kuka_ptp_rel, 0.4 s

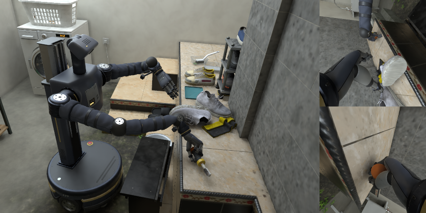R joints 81 2 -78 41 28 -71 -1, 778 -141 691, 19 -75 -63, 89 41 -22, 0, tips 15 39 122, 24 56 124, 7 51 121, -10 43 56, -22 42 50. L joints 81 55 -54 121 65 -76 -18, 553 199 870, 62 29 -73, -42 91 1, 96, tips 15 12 123, 21 -106 124, 4 -107 125, -12 -107 122, -27 -101 104. Torso joints 400. Base. Camera 827 -1069 1564, -22 82 -53, 95 30 6

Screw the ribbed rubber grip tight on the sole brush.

R: GRIP(6.8)
R: SET_thumb({thumb_x -0.1, thumb_y -2.8, thumb_z 0.0})
R: SET_index({index_x 0.2, index_y 4.0, index_z 0.2})
R: SET_middle({middle_x -0.2, middle_y 3.4, middle_z -0.1})
